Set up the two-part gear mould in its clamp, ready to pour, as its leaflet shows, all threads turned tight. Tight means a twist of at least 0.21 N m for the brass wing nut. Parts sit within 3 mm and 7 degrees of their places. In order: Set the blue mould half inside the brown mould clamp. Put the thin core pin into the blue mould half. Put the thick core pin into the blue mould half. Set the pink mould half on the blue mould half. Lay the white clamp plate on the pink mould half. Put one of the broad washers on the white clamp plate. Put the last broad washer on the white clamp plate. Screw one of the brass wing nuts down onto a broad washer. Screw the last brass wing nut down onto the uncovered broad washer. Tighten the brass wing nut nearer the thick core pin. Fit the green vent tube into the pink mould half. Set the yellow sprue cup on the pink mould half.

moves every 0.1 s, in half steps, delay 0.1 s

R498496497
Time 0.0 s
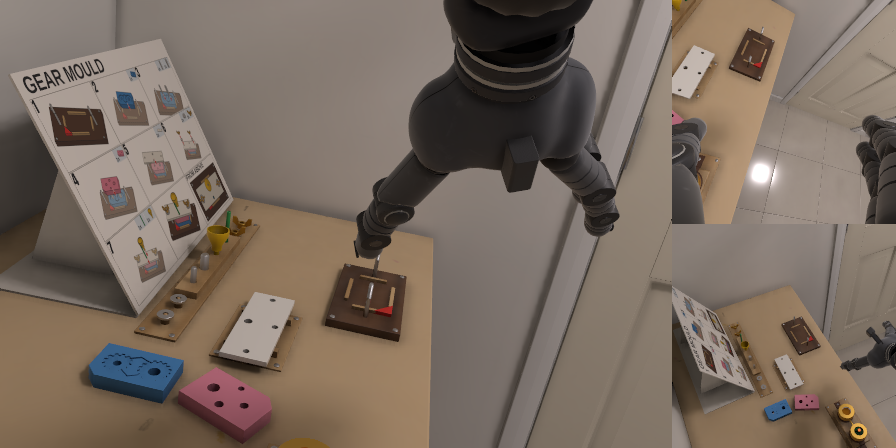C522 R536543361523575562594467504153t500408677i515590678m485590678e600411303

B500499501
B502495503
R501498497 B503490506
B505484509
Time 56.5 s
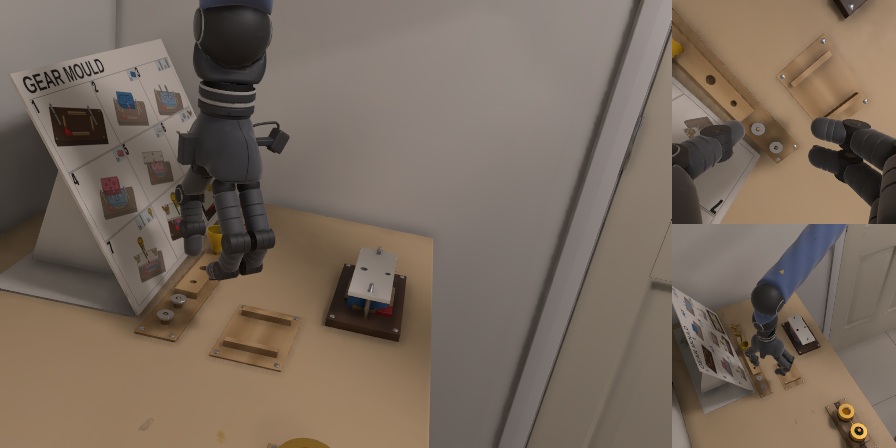C522 R474587410501600500558499419061t500450676i515532661m485534662e574465435

R466550481501514502500t500512485m500494499e462536472
R488536493501504502500t500510491i500495500m500495500e481524486
R499516498501502502500t500508496m500496500
R502500499t500506499m500497500
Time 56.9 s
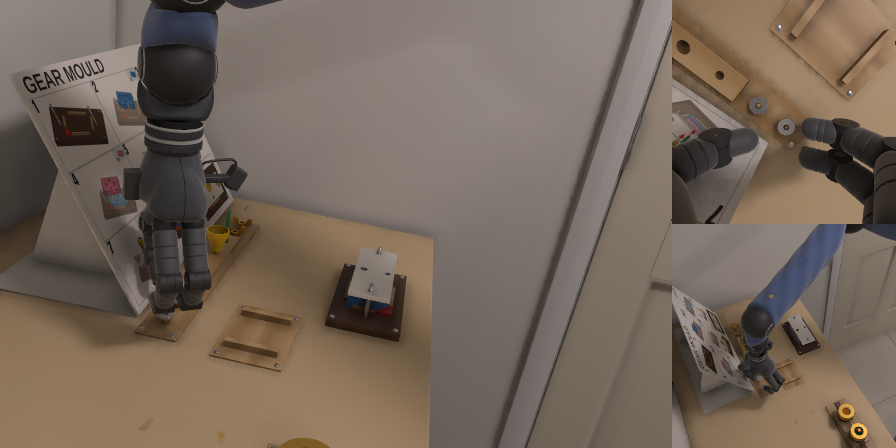C522 R464597405501600500547499412036t500466659i515524660m485524660e564472428

Rt500505500
Rt500507500
R501502497t500504499i500498499m500499499
R502510496501498502500t500501500i500499500m500499500
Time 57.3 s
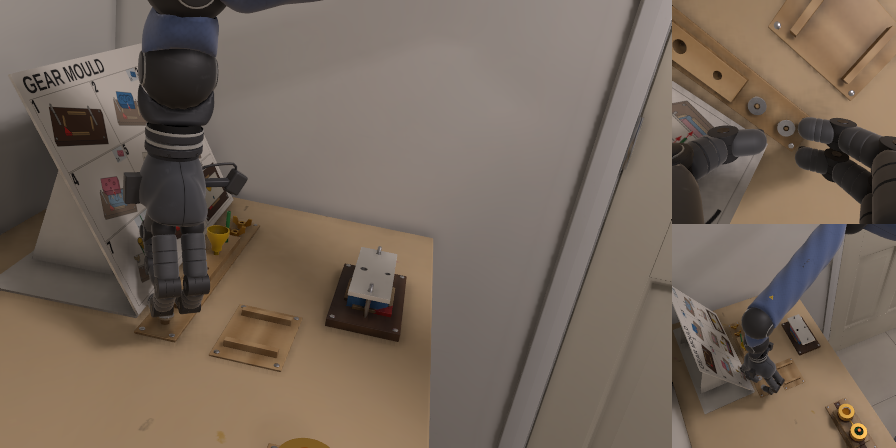C522 R464597405500600500546500411026t500474659i515522660m485522660e564472428

R502518496t500501499i500498499m500498499
R503520498502500503500t500501500i500501500m500500501
R503516498m500501500
R503508498t500501501
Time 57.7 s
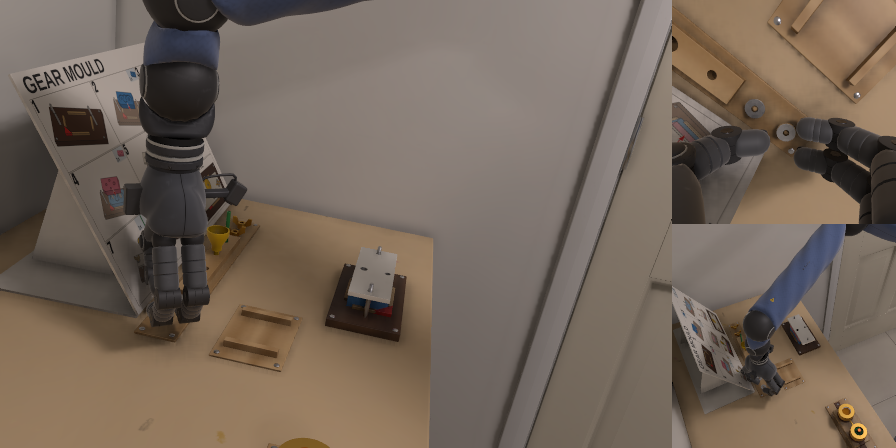C522 R464601405499600501547501412022t500476658i515521660m485521660e565475428

hold
hold
hold
Rt500505500i500495500m500495500
R501496497
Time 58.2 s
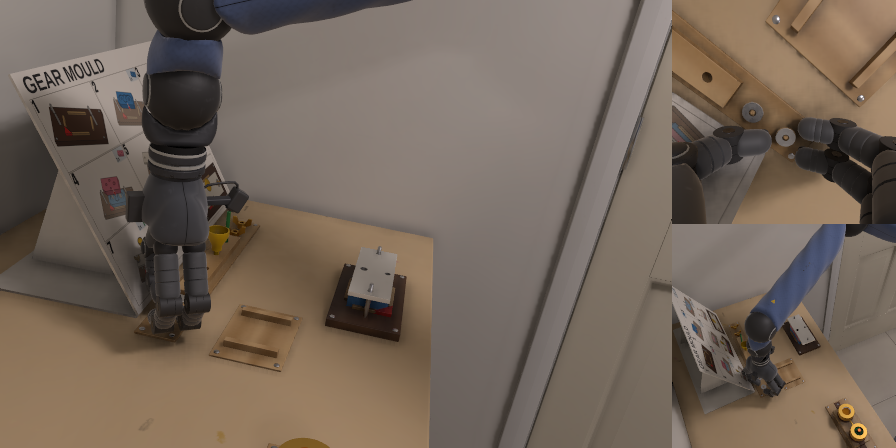C522 R465602405498600501547502412023t500477659i515522660m485522660e565475429

Rt500505500
Rt500503500i500495500m500495500
Rt500503500i500495500m500495500
Rt500503500i500495500m500495500
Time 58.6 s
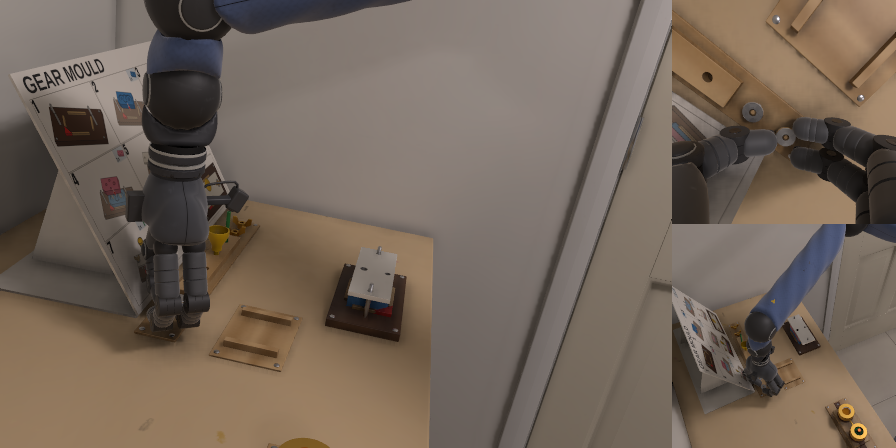C522 R465602405498600501547502412012t500482659i515516660m485516660e565475429

Rt500504500i500495500m500495500
Rt500504499i500495500m500495500
Rt500499499i500495500m500501500
Rt500501498i500499499m500499499
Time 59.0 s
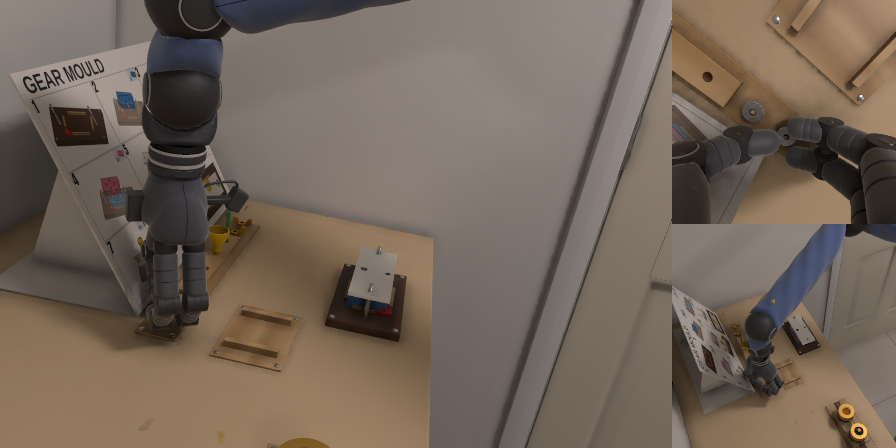C522 R465602405498600501547502412005t500485660i515512661m485512661e565475428

Rt500504497i500499498m500497498
hold
R501494497
R501486497t500503499
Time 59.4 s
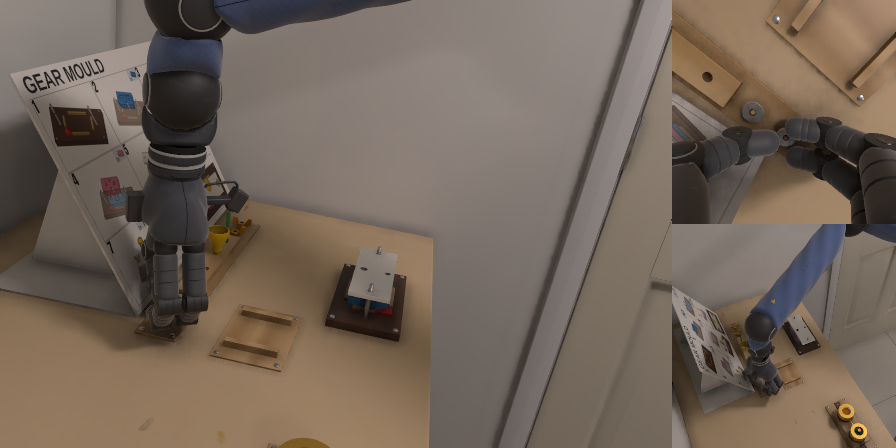C522 R465602405498600501547502412005t500484659i515510659m485513661e565475428

R503480498500498500500
R509476499500496500500
R527476504500490500500i500500501
R550472510500478500500
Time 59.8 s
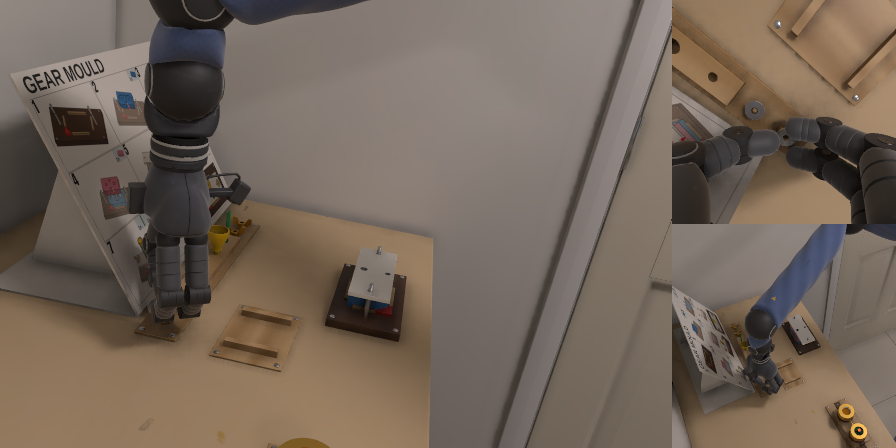C522 R465599405498600501548502412005t500485659i515510659m485513661e566474429

R577470519499466498500
R599470524499456498500e576464551
R611470528501452497500
R614470528501450497500i500500499
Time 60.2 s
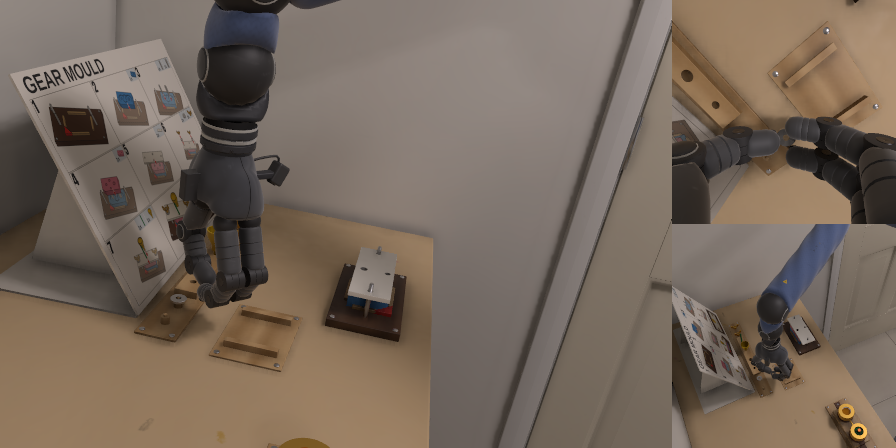C522 R480594409498600501567502425005t500485659i515510660m485513661e579467438

R614472528499448498500t500503498m500496497
R614474528499448498500m500495497
R611474528501450497500e592468535
R606478526499452496500
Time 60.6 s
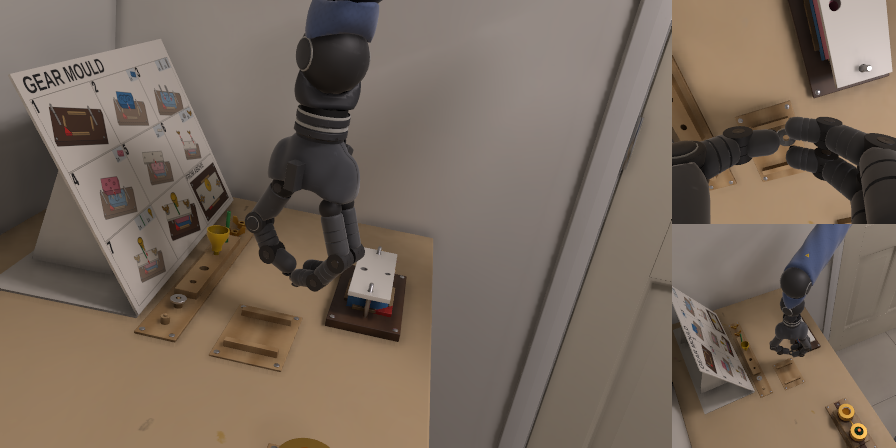C522 R504588415498600501589502455005t500485659i515510659m485513661e601460449

R588486521499460496500
R564500513499472498500
R536508507499484498500
R514512503i500500501
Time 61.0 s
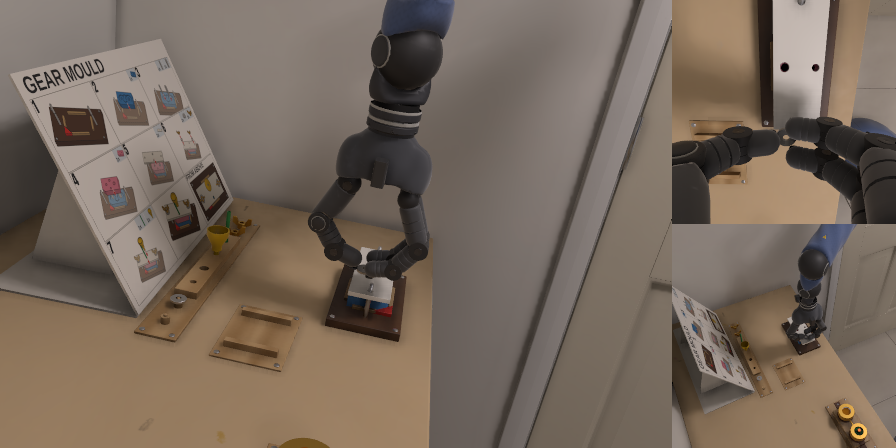C522 R523586420499600500598501483005t500485659i515510659m485513661e617456454

R502508499t500502499m500496498
R501502497502500499500
R501498497
hold
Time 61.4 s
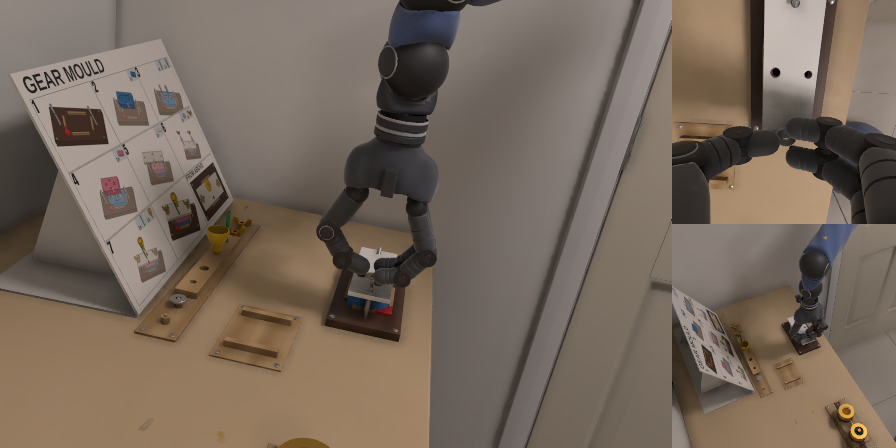C522 R525588421500600500599500485005t500485659i515511660m485513661e618457455

hold
R501504497
R501508497t500503499
R501510497
